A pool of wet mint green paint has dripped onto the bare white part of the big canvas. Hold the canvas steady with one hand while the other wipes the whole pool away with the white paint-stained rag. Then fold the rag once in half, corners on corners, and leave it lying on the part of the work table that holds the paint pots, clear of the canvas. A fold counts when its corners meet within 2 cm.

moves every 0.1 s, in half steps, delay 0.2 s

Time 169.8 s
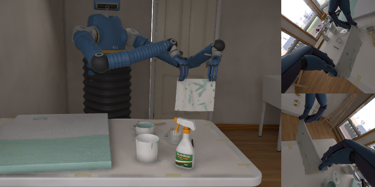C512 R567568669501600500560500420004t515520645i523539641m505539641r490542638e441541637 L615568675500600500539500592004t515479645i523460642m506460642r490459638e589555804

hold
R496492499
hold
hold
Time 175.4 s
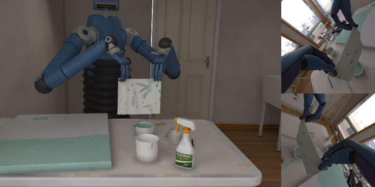C512 R474564627501600500569499427004t515520645i523539641m505539641r490542638e355576648 L522564638495600492529509595004t515478645i523460642m506460642r490459638e564568771

R397500456500496502500 L398502462496498501500
R397502456e397472544 L398502460495496503500t501487500e448500448
R397504454500496500500e411488553 L398506462495496503500e471474451
R399506454e424502558 L400506460495496503500e496440452
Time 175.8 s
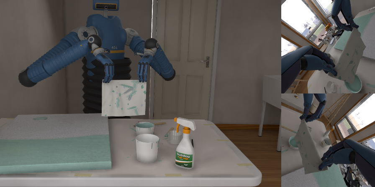C512 R452565617500600500570499429004t515520645i523540641m505539641r490542638e330567654 L500565629493599489526513596004t515478645i523459642m506460642r490459638e553570760

R399506454500498502500e439510559 L400506460495498503500e504418450
R399506456500496502500 L400506462495498503500e499410445
R397506456500496502500 L400506462495496503500e490406441
R397508456500496502500 L398506462495496503500e479404436
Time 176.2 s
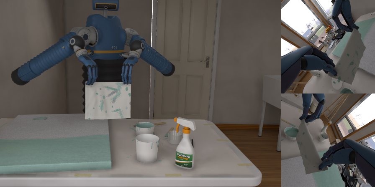C512 R431567607501600500572500430004t515520645i523539641m505539641r490542638e313567666 L478566621492599486524516596004t515478645i523459642m506459642r490459638e551560751

R397506456 L398504460495496503500e467402434
R397506456500498502500 L400506460495498503500t501487500e457400434
R399504456500496502500 L400504460495498503500e442408435
R399504454 L400504460495496503500e425442439
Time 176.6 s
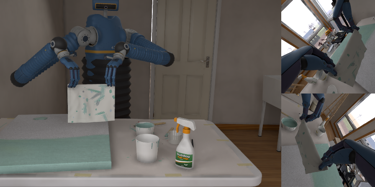C512 R409569598501600500574500432004t515520645i523539641m505539641r490542638e306572678 L455569612490598483521519596004t515478645i523459642m506459642r490459638e548540739

R399504456500496502500 L400504460495496503500e411484446
R404506459 L405506464495496503500e404510451
R438500475 L441502477e435510470
L479498494
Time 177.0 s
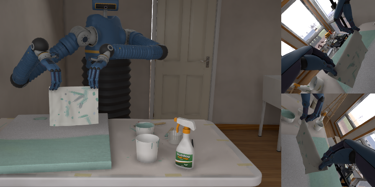C512 R387571588500600500575500434004t515520645i523540641m505539641r490542638e302575685 L434571604488597480519522596004t515478645i523459642m507459642r490459638e535528727

hold
L507494506
hold
L500496502
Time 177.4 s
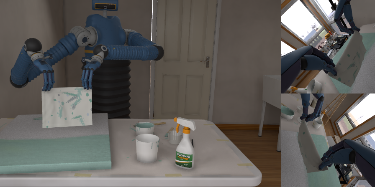C512 R382572585500600500575500434004t515520645i523539641m505539641r490542638e301575687 L428571601488597479518523596004t515478645i523459642m507459642r490459638e528529724

R498498500
hold
hold
R501494504
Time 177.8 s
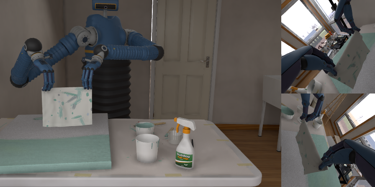C512 R382572585500600500575500434004t515520645i523540641m505539641r490542638e301575687 L429571601488597479518523596004t515478645i523459642m507459642r490459638e528529724

hold
L501496504
hold
hold
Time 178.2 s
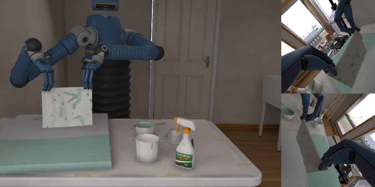C512 R382572585500600500575500434004t515520645i523540641m505539641r490542638e301575687 L429571601488597479518523596004t515478645i523459642m507459642r490459638e528529724

hold
hold
hold
hold
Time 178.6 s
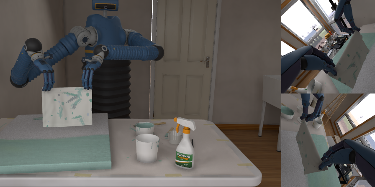C512 R382572585500600500575500434004t515520645i523540641m505539641r490542638e301575687 L429571601488597479518523596004t515478645i523459642m507459642r490459638e528529724

hold
hold
hold
R490534527 L492534527502500498500
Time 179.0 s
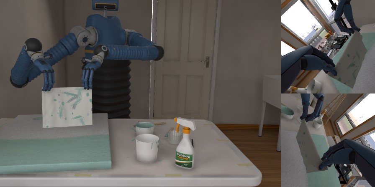C512 R382572585500600500575500434004t515520645i523540641m505539641r490542638e301575687 L429571601488597479518523596004t515478645i523459642m507459642r490459638e528529724

R483572550 L483572550505500497500
R479590563 L479592563505500497500e496554511
R479582563 L479586563505500497500e493556513
R481574563 L476586566507500495500e483584521
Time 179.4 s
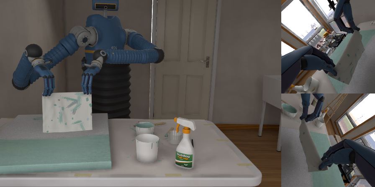C512 R380582592500600500575500434004t515520645i523540641m505539641r490542638e300580694 L426581608489598481518521596004t515478645i523459642m507459642r490459638e528533725

R482564566 L473584568507500495500e479588522
R482556568 L473582572507500495500e478592528
R483550570500498500500 L475578572507500495500e475592532
R483546570 L472578574509500496500e469602540
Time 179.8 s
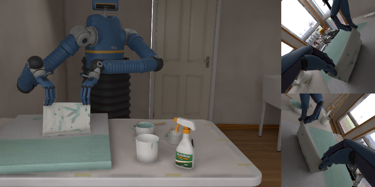C512 R376597605500600500575500434004t515520645i523539641m505539641r490542638e299590712 L422600621492599485518516597004t515478645i523459642m507459642r490459638e528549730

R484544568 L472576574509500496500e467596540
R484544566 L473574572509500496500e462594543
R485542562 L476566566509500496500e460586543
R486536558 L480556557509500496500
